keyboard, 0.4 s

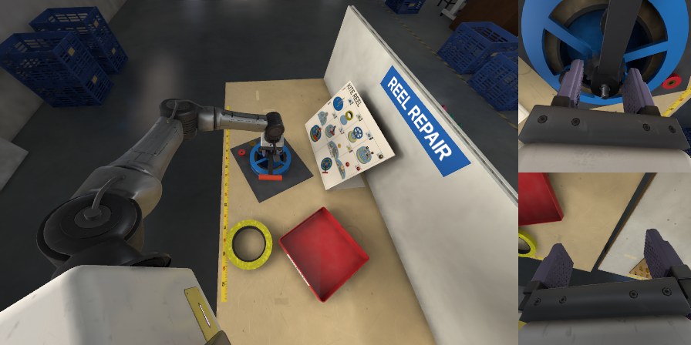R 398 381 -190, 0 100 0, 61 0 -79, 94. L 55 656 483, 0 100 0, -100 0 5, 51. Head 52 60. Camera 742, 0 87 49, 100 0 0

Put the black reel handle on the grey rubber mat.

L> x48
